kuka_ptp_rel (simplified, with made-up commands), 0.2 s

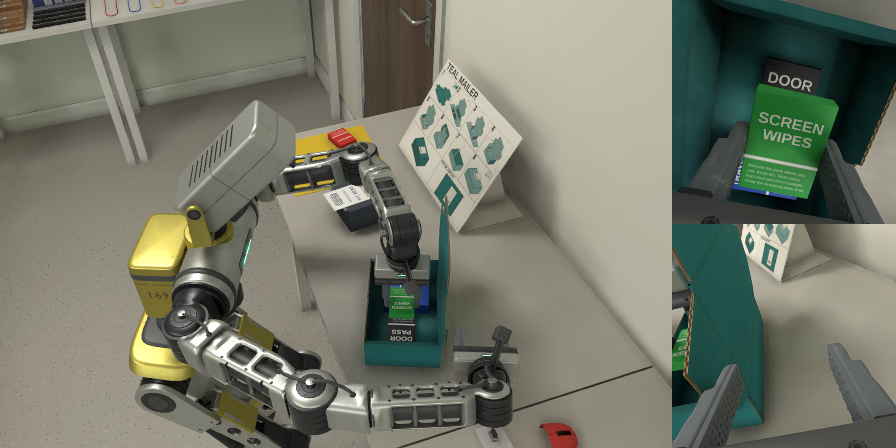R joints 96 34 -95 39 -18 87 -86, 592 -173 179, -1 93 -37, 100 1 0, 66. L joints 101 7 -85 79 -81 99 -16, 443 -29 108, 0 0 -100, -100 -1 0, 53. Torso joints 263. Base. Camera 460 -965 1187, -11 73 -67, 99 10 -6

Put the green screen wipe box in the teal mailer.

R: PTP_REL {A1 -0.01, A2 -0.06, A3 0.00, A4 -0.11, A5 0.00, A6 0.04, A7 -0.01}
L: PTP_REL {A1 -2.59, A2 0.70, A3 -1.66, A4 1.82, A5 -2.03, A6 -2.49, A7 0.59}
L: GRIP(52.5)
